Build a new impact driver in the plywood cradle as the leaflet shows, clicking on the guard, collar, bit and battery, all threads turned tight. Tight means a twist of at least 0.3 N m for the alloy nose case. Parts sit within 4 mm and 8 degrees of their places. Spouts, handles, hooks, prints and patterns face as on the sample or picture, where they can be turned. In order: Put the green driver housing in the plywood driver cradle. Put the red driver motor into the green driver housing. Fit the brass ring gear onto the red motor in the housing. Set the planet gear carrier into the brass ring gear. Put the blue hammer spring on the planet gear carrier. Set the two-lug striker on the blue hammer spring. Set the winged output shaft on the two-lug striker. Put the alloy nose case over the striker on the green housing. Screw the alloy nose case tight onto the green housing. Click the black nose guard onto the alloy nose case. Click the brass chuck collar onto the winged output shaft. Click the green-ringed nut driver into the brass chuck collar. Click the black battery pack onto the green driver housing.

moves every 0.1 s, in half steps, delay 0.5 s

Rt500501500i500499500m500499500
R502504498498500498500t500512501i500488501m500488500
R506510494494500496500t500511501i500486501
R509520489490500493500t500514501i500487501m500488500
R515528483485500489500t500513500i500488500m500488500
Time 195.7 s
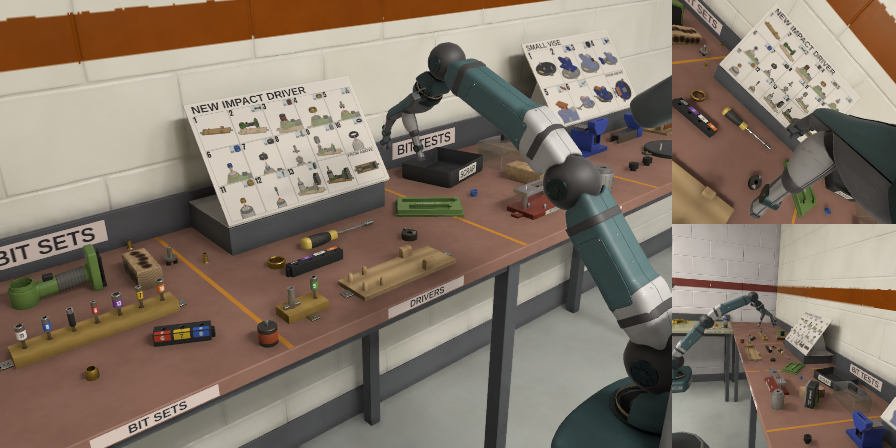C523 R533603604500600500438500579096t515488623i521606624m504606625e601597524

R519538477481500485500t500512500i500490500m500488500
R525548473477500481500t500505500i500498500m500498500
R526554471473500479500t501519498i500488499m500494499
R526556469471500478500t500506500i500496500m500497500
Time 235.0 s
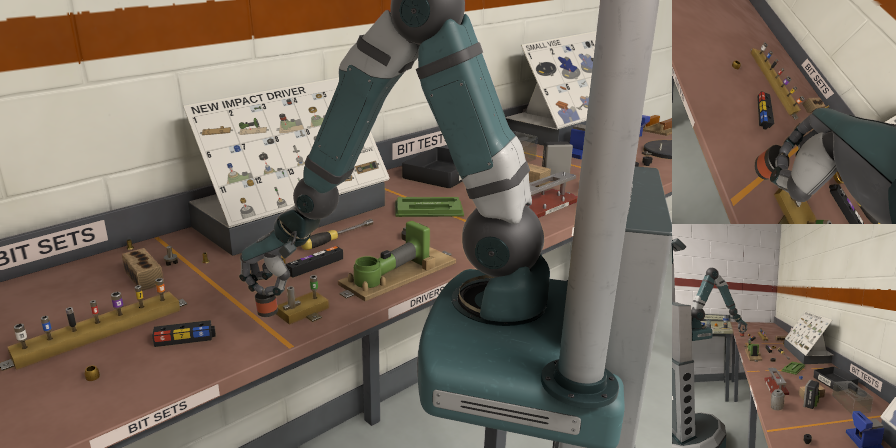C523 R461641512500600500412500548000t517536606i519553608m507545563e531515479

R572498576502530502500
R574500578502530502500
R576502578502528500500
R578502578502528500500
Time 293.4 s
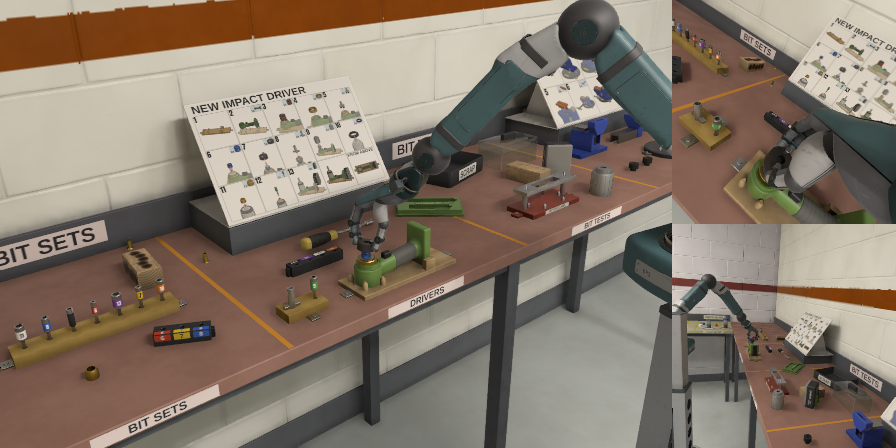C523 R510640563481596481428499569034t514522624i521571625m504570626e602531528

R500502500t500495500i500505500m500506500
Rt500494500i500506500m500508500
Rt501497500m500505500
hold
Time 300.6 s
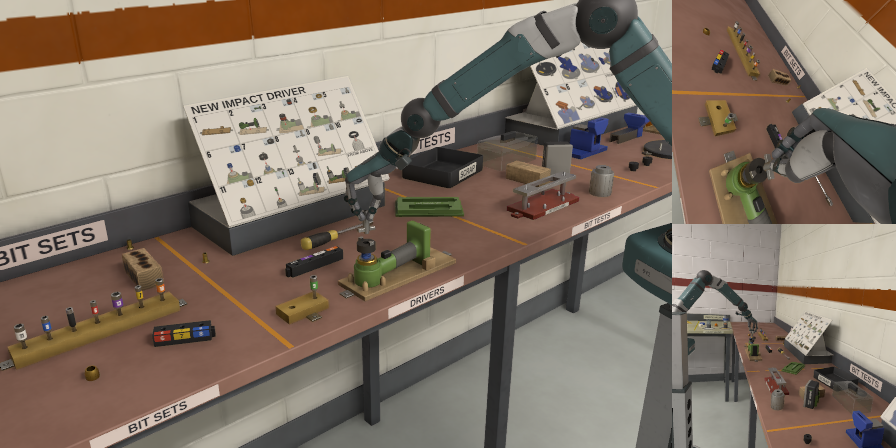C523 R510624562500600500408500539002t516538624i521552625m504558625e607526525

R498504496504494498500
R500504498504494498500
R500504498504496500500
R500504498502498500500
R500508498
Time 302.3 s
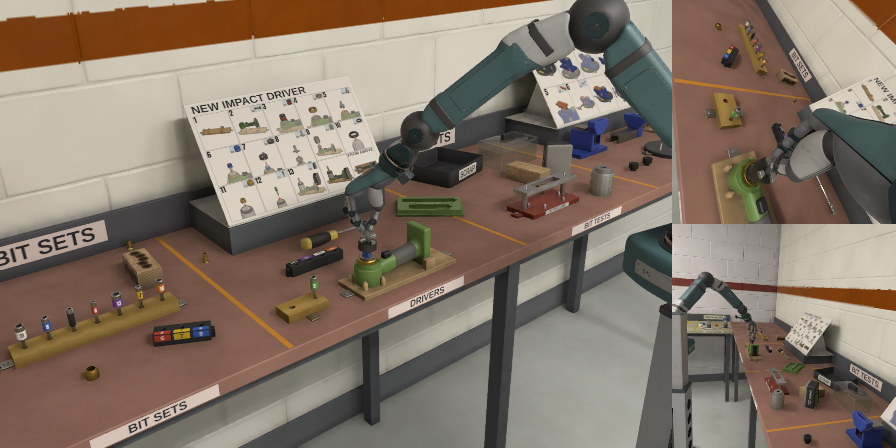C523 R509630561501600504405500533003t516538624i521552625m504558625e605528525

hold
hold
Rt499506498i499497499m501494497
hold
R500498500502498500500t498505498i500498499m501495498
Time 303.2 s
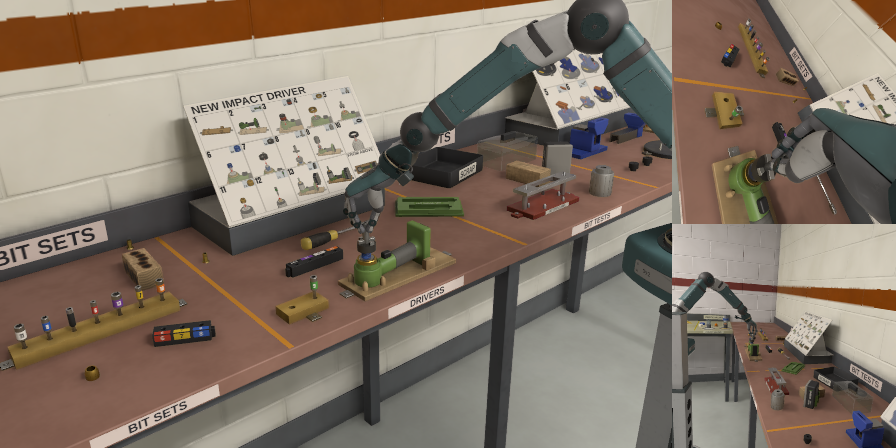C523 R509631561501600504406500533003t516538624i521552625m504558625e605529526

R500502496516476497500i500499500
R502502496514482497500t500503499m500497499
R502500498508490498500t500501500i500499500m500499500
R500500500t500498500i500501500m500502500
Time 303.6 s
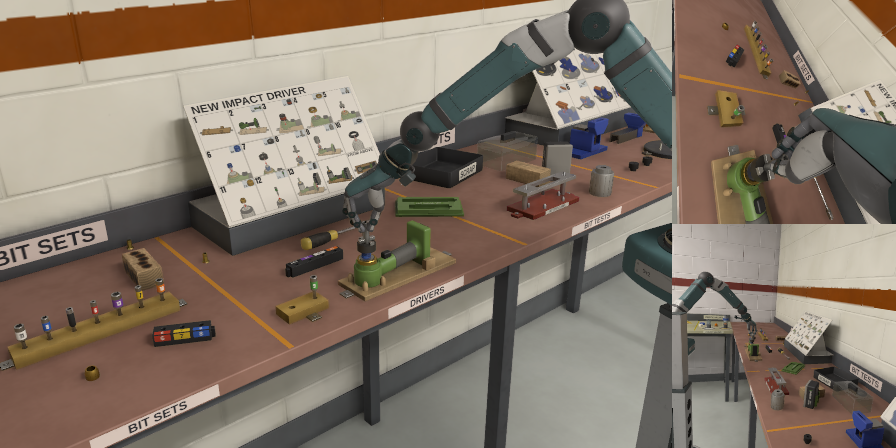C523 R509630561502600509404500527004t515536624i521552625m504558625e605528525

Rt500496500i500504500m500504500
Rt500493500i500510500m500507500
Ri500512500
Rm500503500
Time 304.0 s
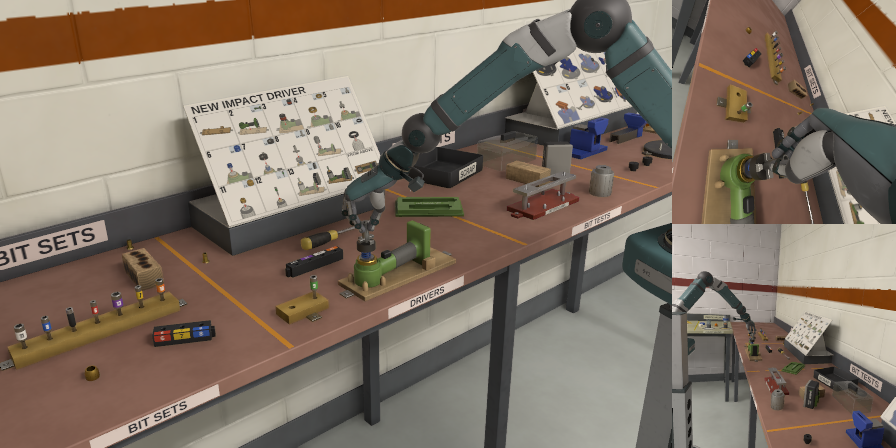C523 R510630561502598521401499511004t515536624i521553625m504558625e605528524

hold
R500498500
R500488500
R500476500t500491500i500508500m500508500
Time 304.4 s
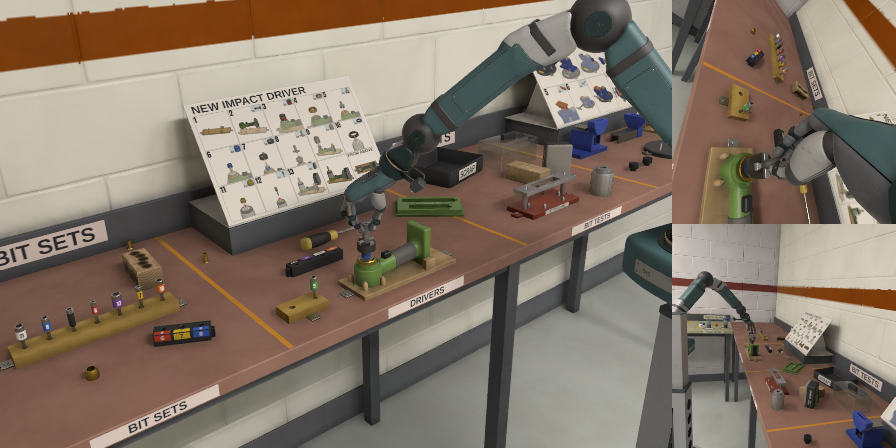C523 R510630561502598522400500509012t515532624i521556625m504563625e605528524

R502460500t500479500i500520500m500519500
R500454500496504500500t500476500i500523500m500523500
R500466502490512503500i500517500
R500480502486520505500
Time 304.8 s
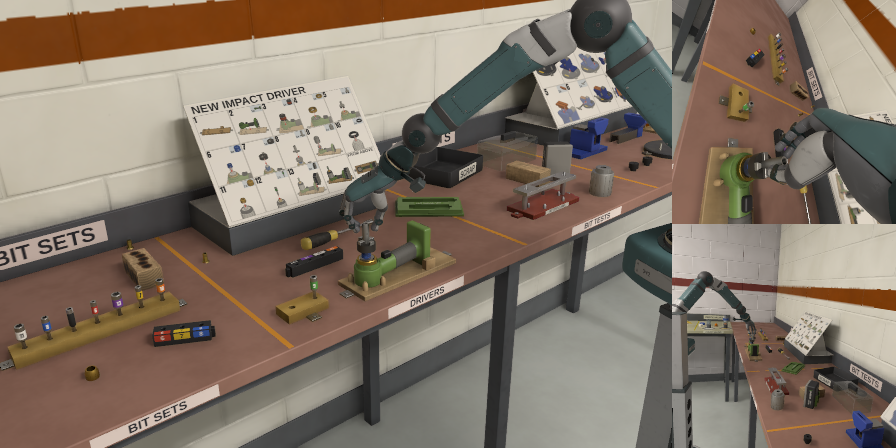C523 R510630561502598522400500509022t515529624i521565625m504566625e605528524

R500492504482524505500
R500498504480526503500
R500500502482524503500
R500500502488518503500
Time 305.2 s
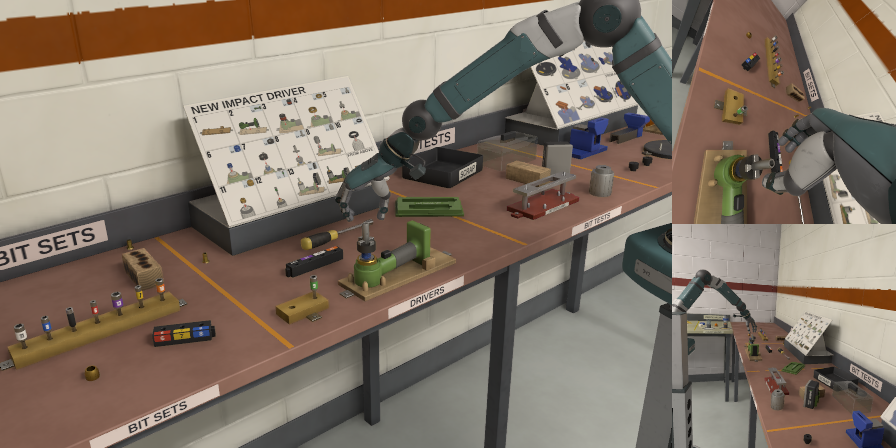C523 R510623561502598521401500510056t515512625i521583625m504582625e608525523

R500500502492512502500
R500500502494510502500
hold
hold
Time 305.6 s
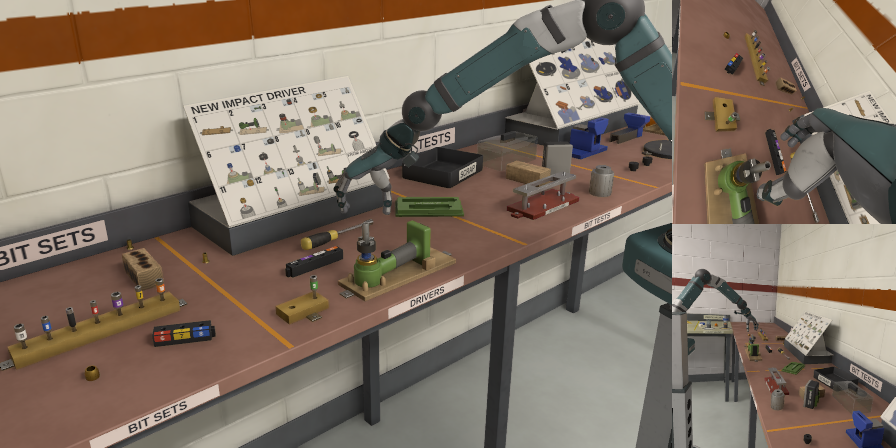C523 R510620561502600508404499528072t515503624i521590625m504590625e609525523

hold
B500500493
B500500477
R502500502 B500500460
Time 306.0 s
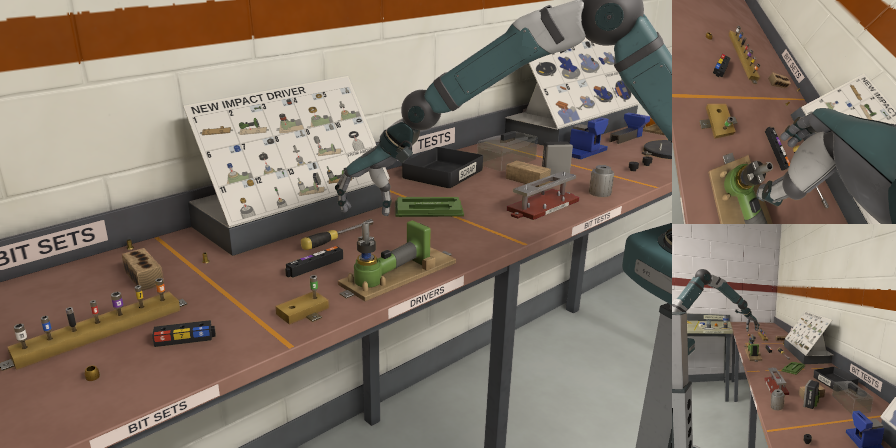C523 R510620561500600500408500538072t515503624i521590625m504590625e609525524

B500500450
R500500502 B500500452
B500500463
R500500498 B500500482
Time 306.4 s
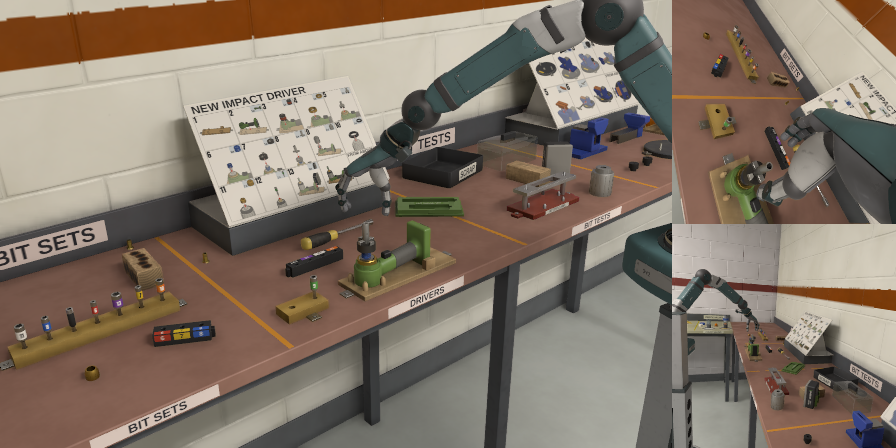C523 R510620562500600500408500539072t515503624i521590625m504590625e609525524

B500500492
R500500498 B499500490
B498500480
R500500502 B497500469
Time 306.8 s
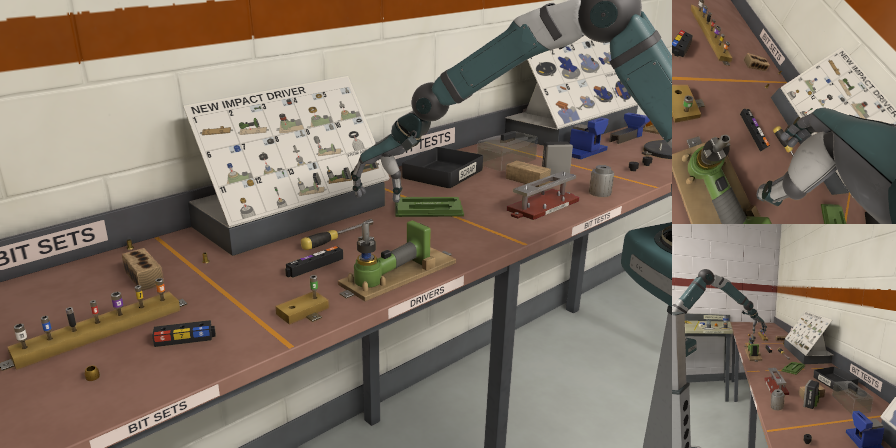C523 R518620583500600500414500551072t515503624i521590625m504590625e612525532

B497500460
B497500452
R500500500 B496500444
R502500502 B495500438
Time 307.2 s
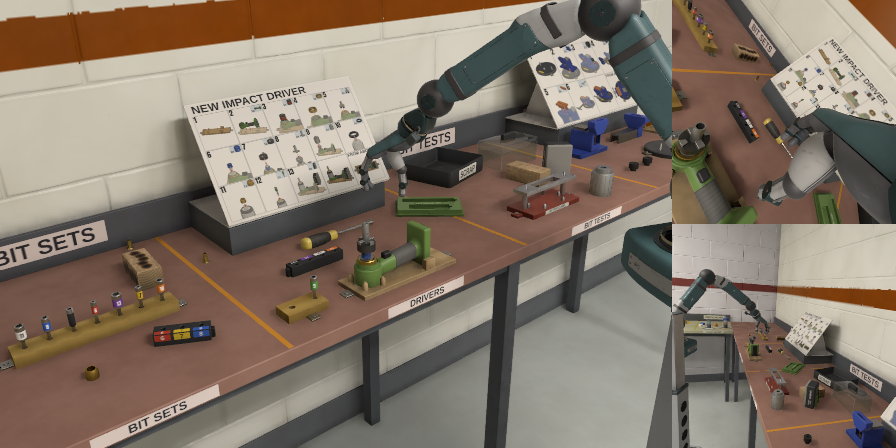C523 R522620590500600500417500555072t515503624i521590625m504590625e613525534

B494500432
B494500427
B494500424
B494500421
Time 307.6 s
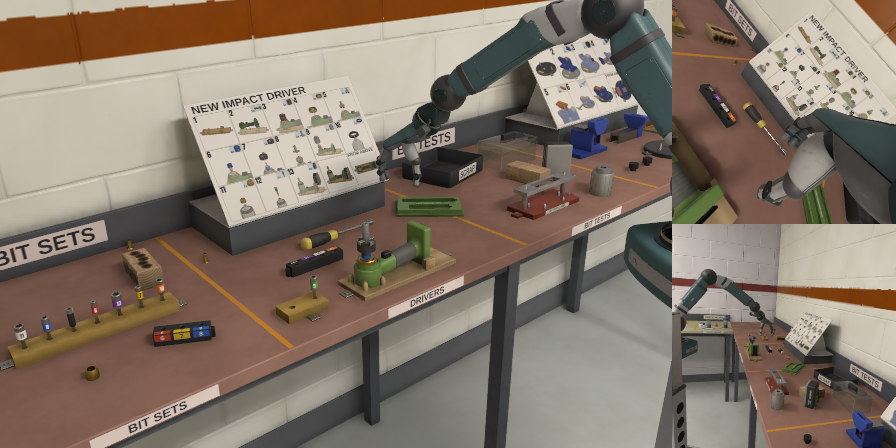C523 R533620607500600500423500564072t515503624i521590625m504590625e617525541

B493501420
B493501420
R502498500 B494500421
B494500424
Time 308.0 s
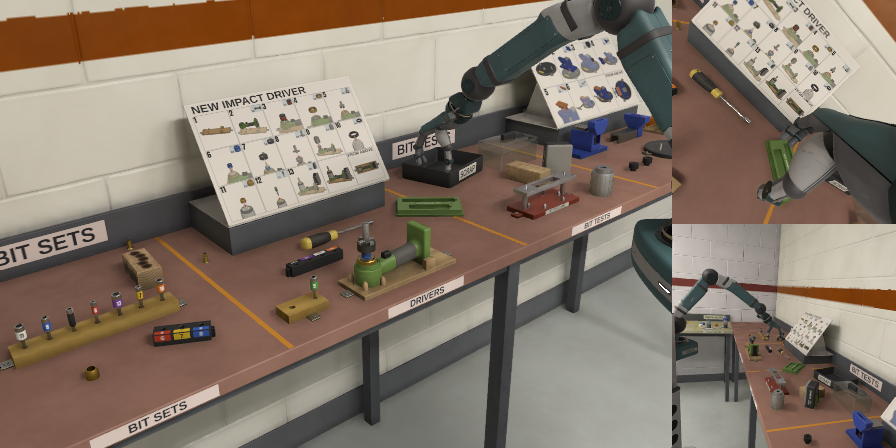C523 R558620633500600500438500579072t515503624i521590625m504590625e627525551

B494500427
B494500431
B495500437
B496500444
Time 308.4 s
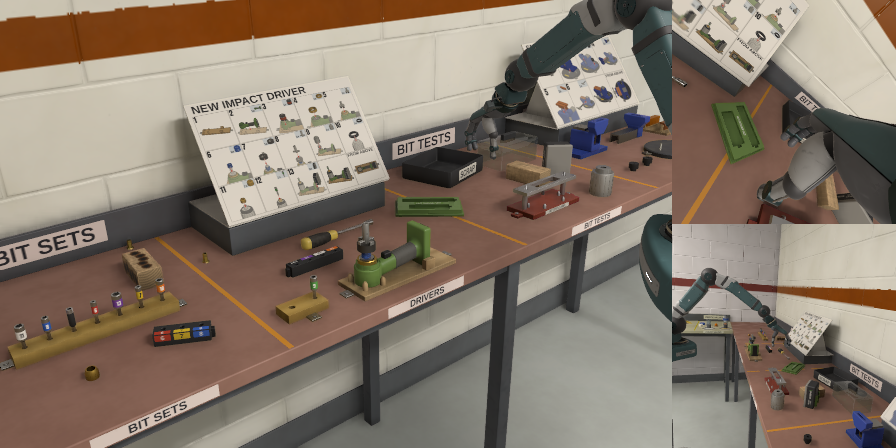C523 R594620656500600500459500591072t515503624i521590625m504590625e640525560

R498500500 B496500452
B496500460
B497500468
R500500500 B498500478
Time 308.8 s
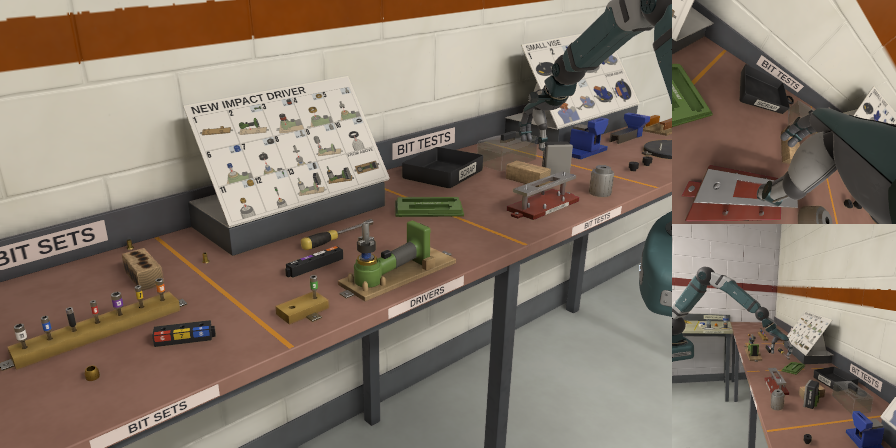C523 R630620669500600500481500598072t515503624i521590625m504590625e654525565

B499500488
R498500500
R498500498
hold
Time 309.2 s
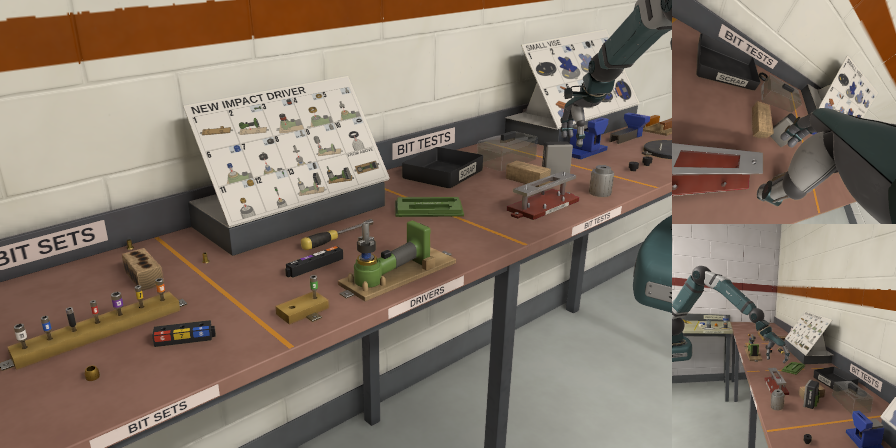C523 R656620673500600500496500600072t515503624i521590625m504590625e664525567

hold
hold
R508506506500502500500
R517512511500504500500
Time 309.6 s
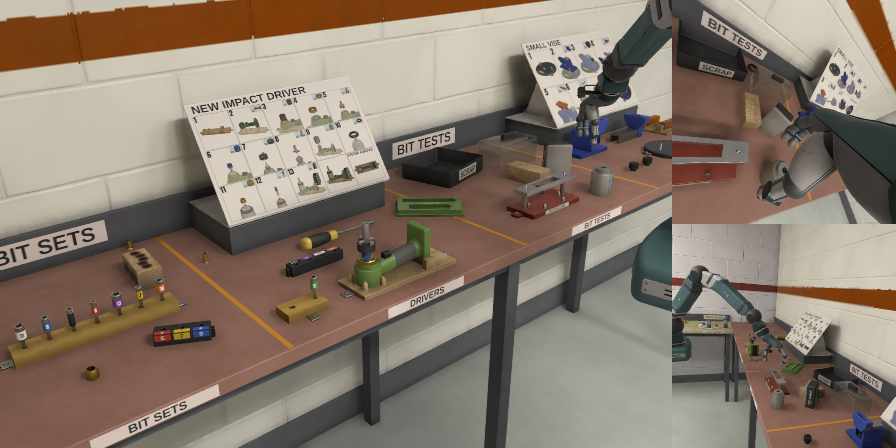C523 R664620674500600500500500600072t515503624i521590625m504590625e667525567

R527520519500504500500
R537526526500506500500
R548534531500508500500
R554538535500510500500
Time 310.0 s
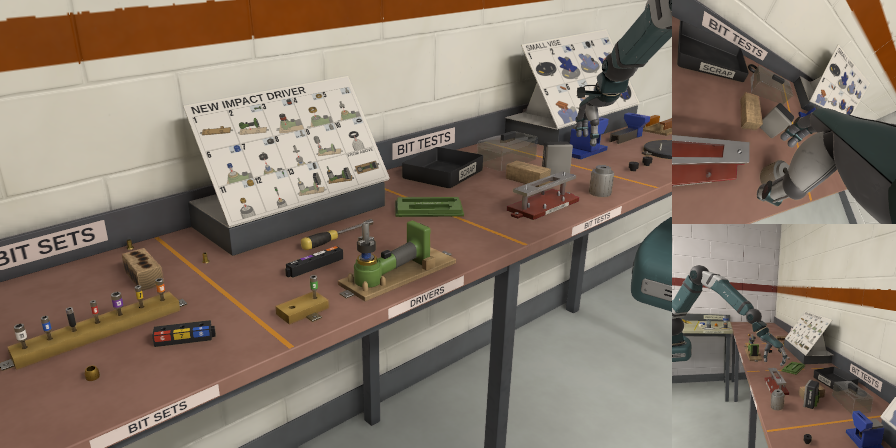C523 R664620674500600500500500600072t515503624i521590625m504590625e667525567

R554540537500508500500
R552538533500508500500
R541534526502506500500
R533530518502504500500
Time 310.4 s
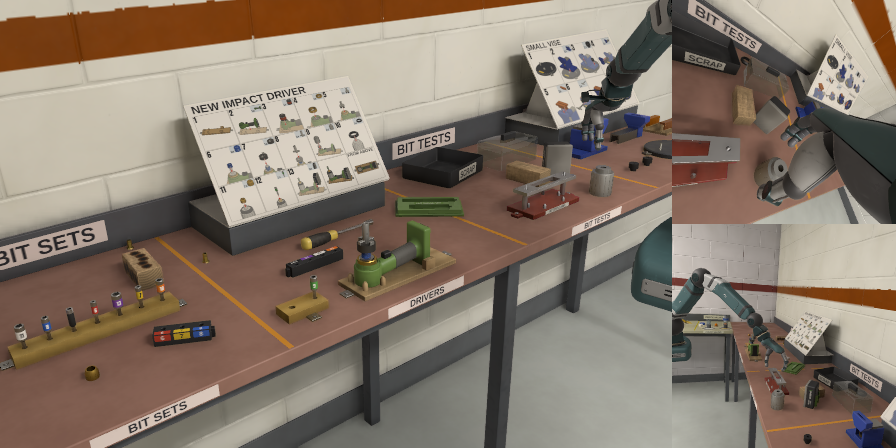C523 R670625678500600500504500600072t515503624i521590625m504590625e669528572

R521522511
R510516505500502500500
R504508502
hold
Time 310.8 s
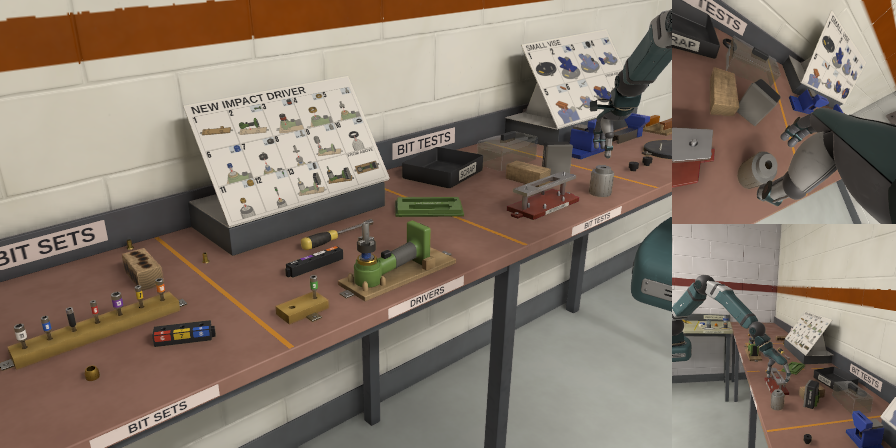C523 R681634686500600499511501599072t515503624i521590625m504590625e673536580

hold
hold
hold
R496508500
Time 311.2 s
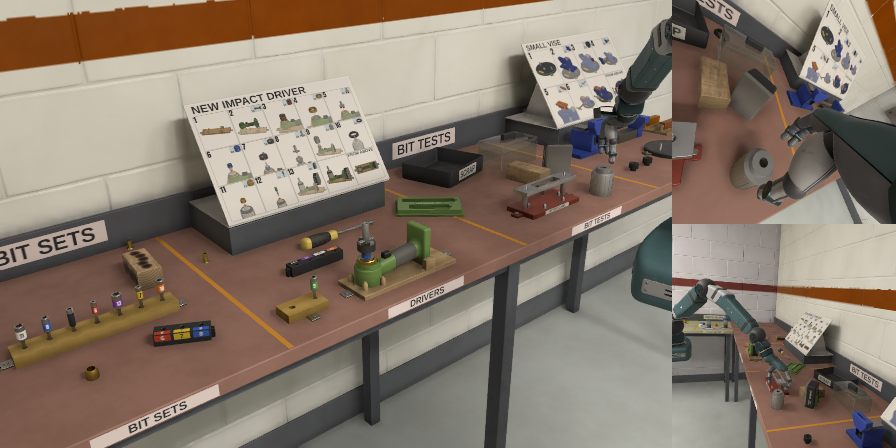C523 R685638688500600500513500599072t515503624i521590625m504590625e675540584

R492516500500498500500
R490526503
R490532503500498500500
R494534500
R498536498
R500532500
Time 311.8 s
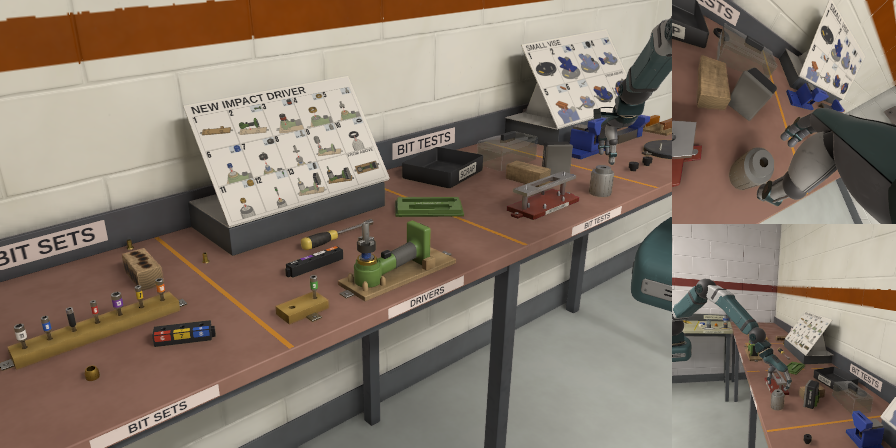C523 R685639688500600500513500599072t515503624i521590625m504590625e676541584

R500526500t500506500i500494500m501495500
R500518500
R500510500t500506500i500494500m500495500
Rt500505500i500494500m500495500
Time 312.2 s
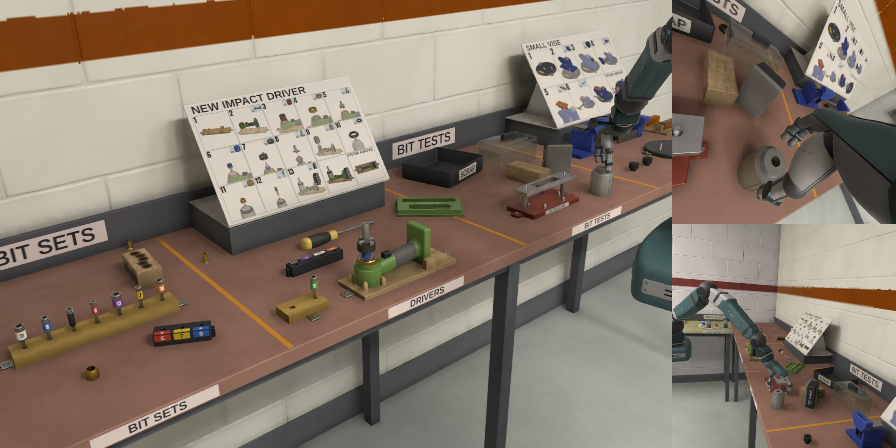C523 R683646689500600500512500599072t515503624i521590625m504590625e675544587

Rt500505500i500495500m500495500
Rt500505500i500495500m500495500
Rt500504500i499500500m500495500
Rt500501500i500499500m499500500
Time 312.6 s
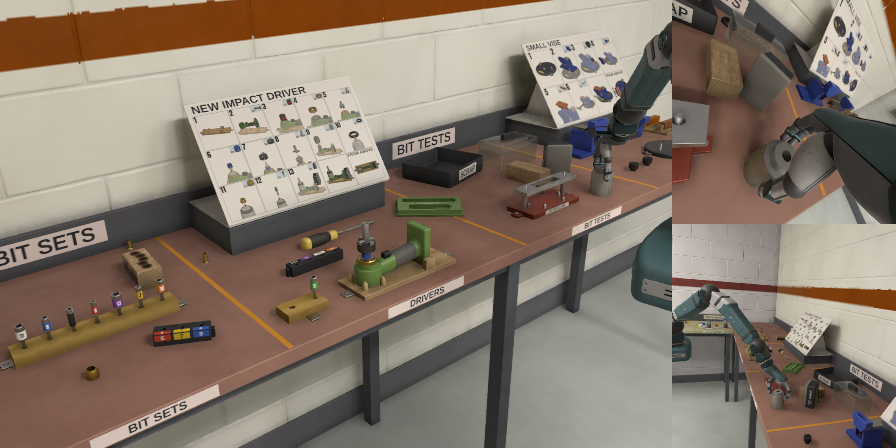C523 R683651689500600500512500599064t515507624i521586625m504586625e675547589

Rt501507500i500495500m500499500
Rt501515498i500490499m500496499
Rt501519498i500488499m501494499
hold
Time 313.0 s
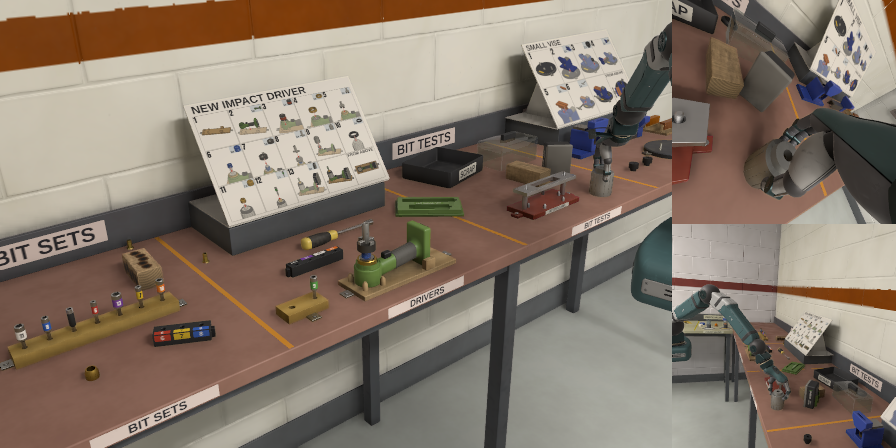C523 R683652689500600500512500599054t515512624i521581625m504581625e675547589

R498496500t501519497i499486498m500493498
R498492500m500493499
R500486500
R500476500
R500460500
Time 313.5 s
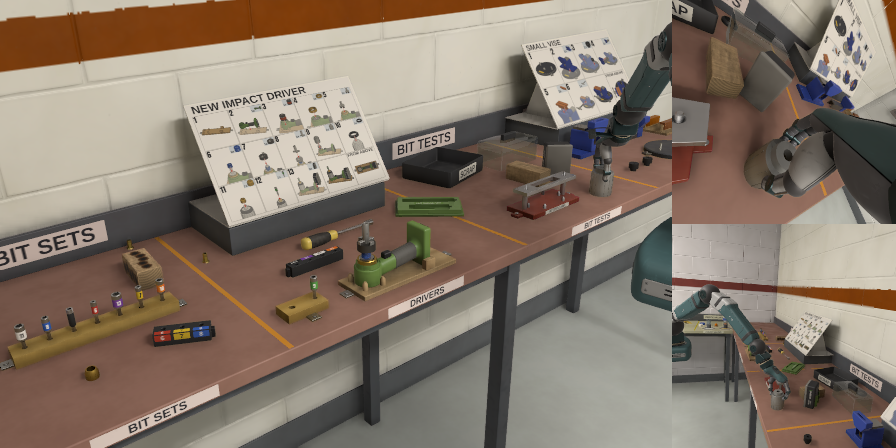C523 R683652689500600500512500599052t515513624i521580625m504580625e675547589

R498446500
R496428496
R489416491500498500500
R469416476500494500500
